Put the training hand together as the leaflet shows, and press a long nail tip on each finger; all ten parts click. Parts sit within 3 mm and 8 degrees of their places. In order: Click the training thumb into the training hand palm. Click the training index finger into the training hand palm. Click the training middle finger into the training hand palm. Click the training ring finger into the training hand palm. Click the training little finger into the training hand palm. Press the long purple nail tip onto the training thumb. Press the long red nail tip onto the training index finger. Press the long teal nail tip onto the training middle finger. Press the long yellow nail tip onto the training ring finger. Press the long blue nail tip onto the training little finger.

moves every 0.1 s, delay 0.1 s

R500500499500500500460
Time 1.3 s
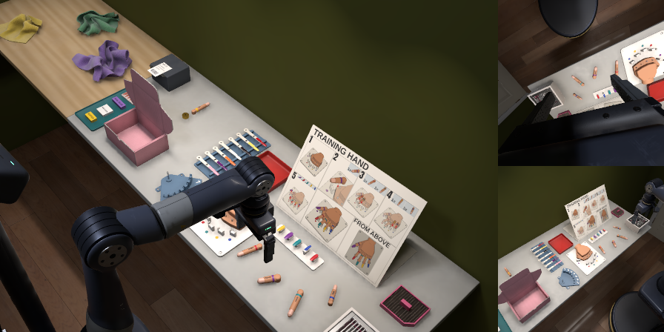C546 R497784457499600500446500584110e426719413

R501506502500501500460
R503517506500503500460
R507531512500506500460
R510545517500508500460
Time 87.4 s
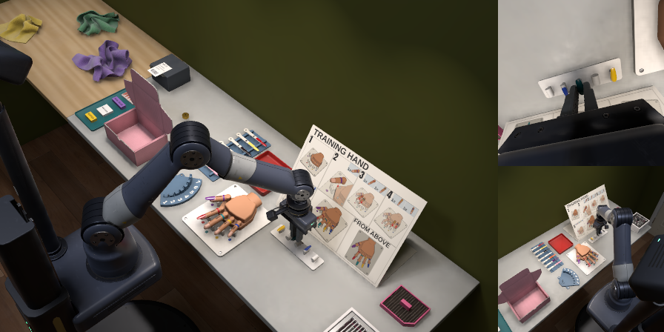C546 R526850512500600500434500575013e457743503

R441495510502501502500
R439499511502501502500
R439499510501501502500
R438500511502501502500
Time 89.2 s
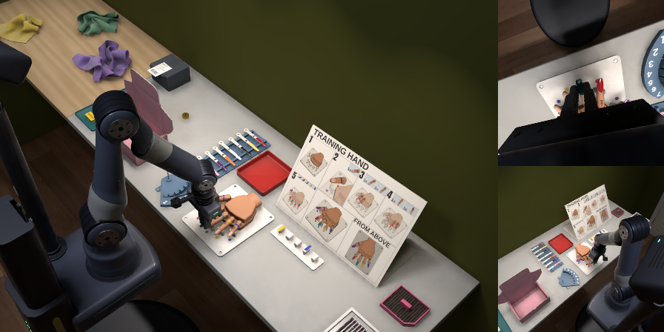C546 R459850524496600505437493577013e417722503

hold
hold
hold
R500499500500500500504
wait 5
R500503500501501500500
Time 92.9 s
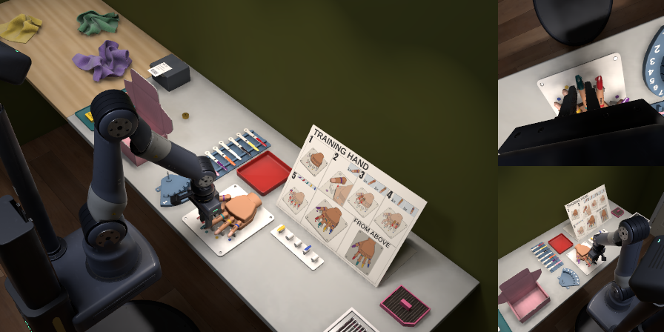C546 R460849525499600502438498578018e416721504

hold
hold
R500500500500500500482
hold
hold
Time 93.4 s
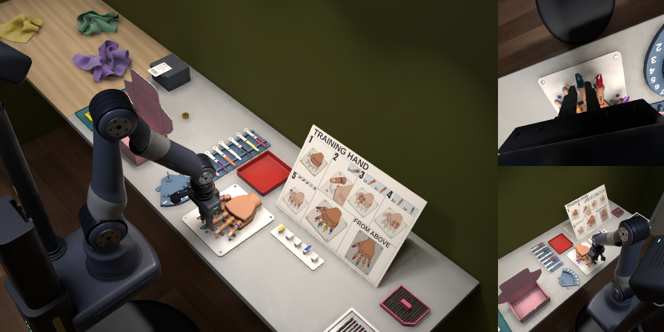C546 R460848525500600500438500578016e415721504

hold
hold
hold
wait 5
R499504497
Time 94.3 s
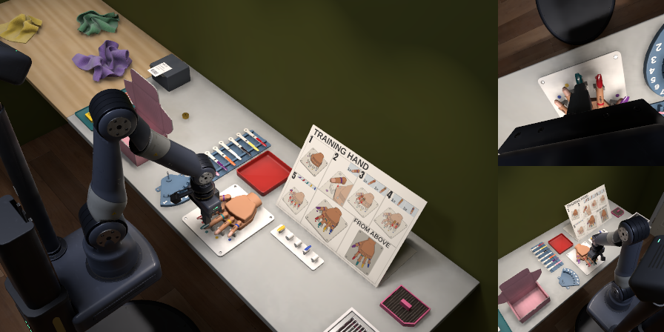C546 R460848525500600500438500578000e415721504

R497507496499499501500
R498506497
R499504499
R500504500
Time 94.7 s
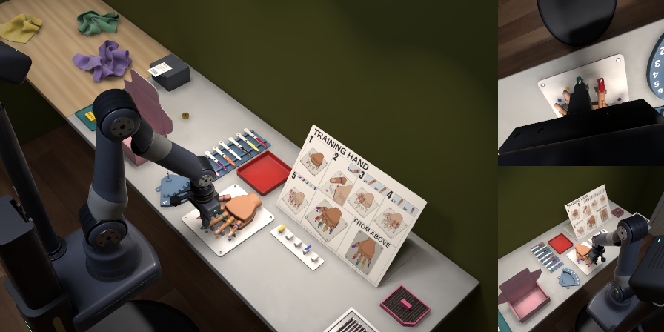C546 R460850524499600500437500578000e417722505

R500504500
R500505500
R500506500
hold
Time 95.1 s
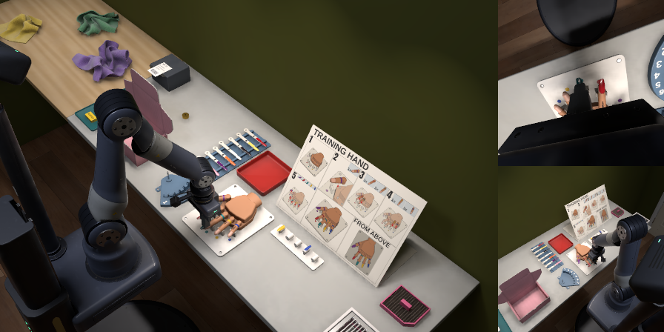C546 R459851524499600500437500578000e418722505

hold
R500501500
R500498500
R500495500
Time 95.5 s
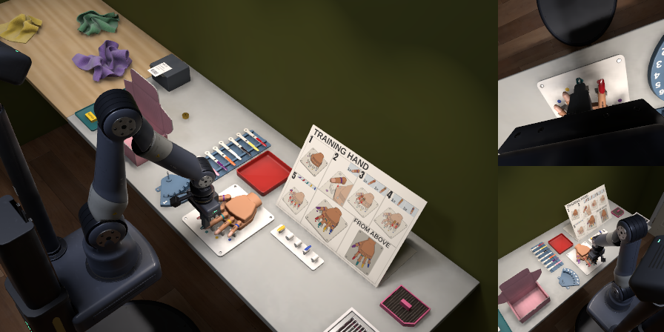C546 R459851524499600500437500578000e418722505

R500494500
R500496499
hold
hold
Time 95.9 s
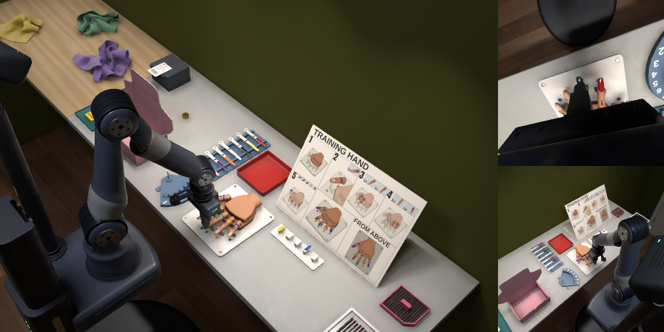C546 R459850524499600500437500578000e416722504

hold
R507494500500500500521
R516489500
R532491500
R547497500500499500500
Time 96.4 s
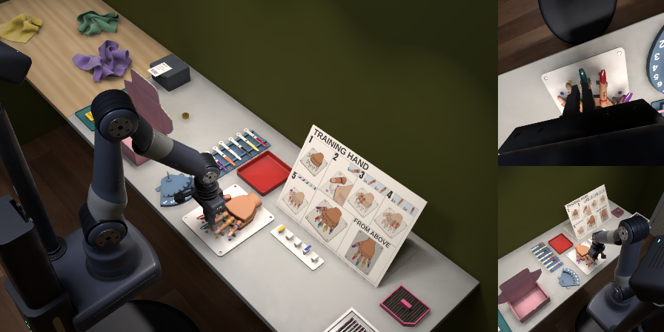C546 R464847524499600500437500578012e416721504

R556500500
R558500500
R558500500500499499500
R559500500
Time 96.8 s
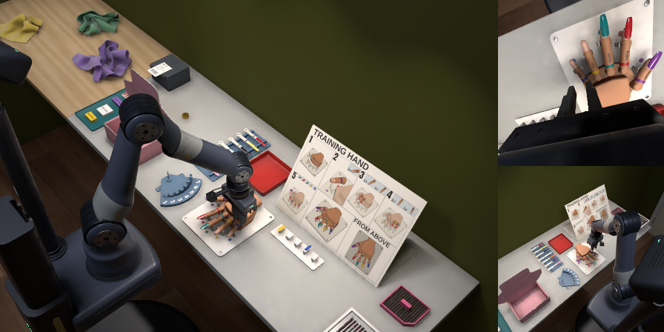C546 R489846524499600500436499577021e431727506

R556500501
R554501501
R542508500500499499500
R527514499
